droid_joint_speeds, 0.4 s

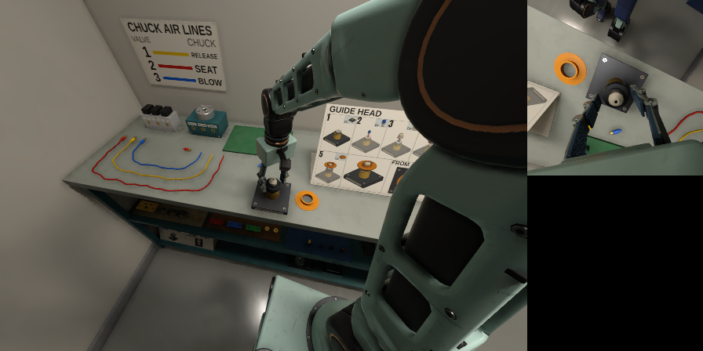R joints -43 13 -5 114 1 53 169, 357 259 94, 0 1 -100, -74 67 0, 66. Torso joints 315. Base. Camera -7 162 568, 61 22 -76, 34 -94 0

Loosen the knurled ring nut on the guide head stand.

[-1.00, 0.08, -1.13, 0.01, 0.34, 0.01, 0.13, 0.52, 0.002, 0.000, 0.000, 0.000]
